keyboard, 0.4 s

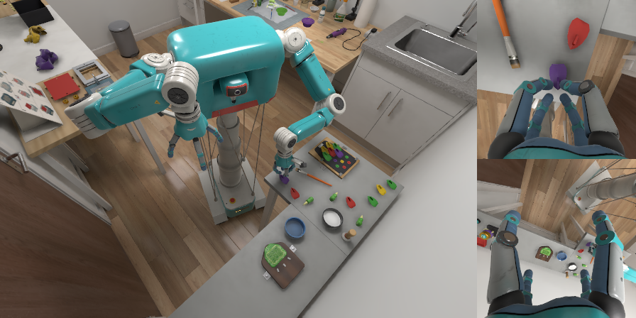R -116 527 389, 0 100 0, 93 0 37, 126, tips 0 -73 123, 72 0 123, 0 72 123, -72 0 123. L 211 903 528, 13 99 -11, 11 -12 -99, 19, tips 0 16 123, 16 0 123, 0 -16 123, -17 0 123. Base. Camera 965, 1 83 55, 100 -1 0

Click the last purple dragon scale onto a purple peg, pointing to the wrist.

L> d2 f23 s5 x1
